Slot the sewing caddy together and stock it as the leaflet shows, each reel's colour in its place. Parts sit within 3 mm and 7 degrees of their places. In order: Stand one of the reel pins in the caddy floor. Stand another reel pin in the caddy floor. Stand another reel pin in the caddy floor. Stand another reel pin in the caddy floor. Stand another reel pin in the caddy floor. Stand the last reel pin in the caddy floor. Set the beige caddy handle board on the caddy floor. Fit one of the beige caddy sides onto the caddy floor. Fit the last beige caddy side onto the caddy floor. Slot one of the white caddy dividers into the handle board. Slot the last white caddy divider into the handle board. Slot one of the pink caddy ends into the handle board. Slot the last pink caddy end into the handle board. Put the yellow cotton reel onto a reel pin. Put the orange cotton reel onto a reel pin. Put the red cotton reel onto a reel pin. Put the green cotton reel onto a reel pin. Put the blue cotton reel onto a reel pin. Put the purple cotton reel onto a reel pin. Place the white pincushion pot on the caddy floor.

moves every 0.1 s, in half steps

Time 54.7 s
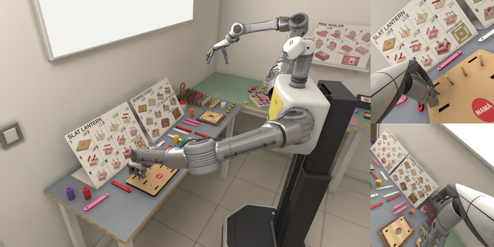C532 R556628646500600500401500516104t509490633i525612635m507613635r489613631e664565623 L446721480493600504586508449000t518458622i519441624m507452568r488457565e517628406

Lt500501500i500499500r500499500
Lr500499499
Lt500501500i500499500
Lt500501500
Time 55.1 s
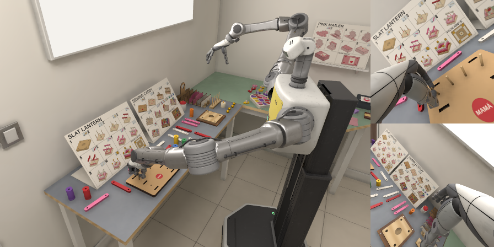C532 R556628646500600500401500516104t509490633i525612635m507613635r489613631e664565623 L446721480493600504586508449000t518460622i519439624m507452568r488457564e517628406

Lt500503500i500497500
Lt499505500i499494500m500501503r500500502
Li499495500m500501507r501500504
Lm500502508r501500505
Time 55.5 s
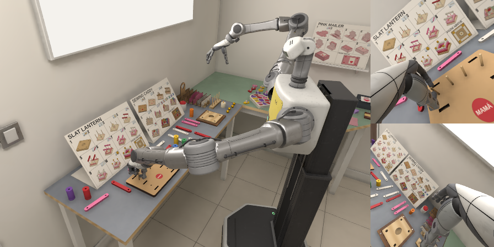C532 R556628646500600500401500516104t509490633i525612635m507613635r489613631e664565623 L446721480493600504586508449004t517463622i518434624m507452570r489457566e517628406

Lm499500507r500500504
Lt500501500m499500502r500500503
Lm500500502
Lm500500502
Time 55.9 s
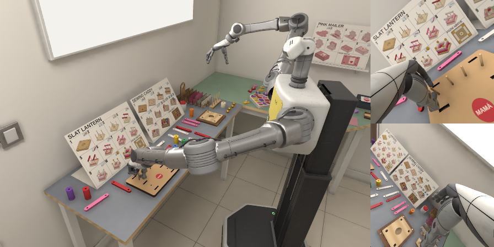C532 R556628646500600500401500516104t509490633i525612635m507613635r489613631e664565623 L446721480493600504586508449006t517465622i518433624m507453577r489457571e517628406

hold
Lm500499502
hold
hold
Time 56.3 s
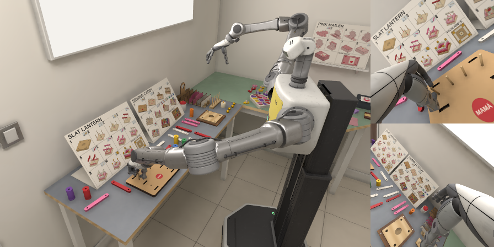C532 R556628646500600500401500516104t509490633i525612635m507613635r489613631e664565623 L446721480493600504586508449007t517465622i518433624m507453580r489457571e517628406

hold
hold
hold
L502480499
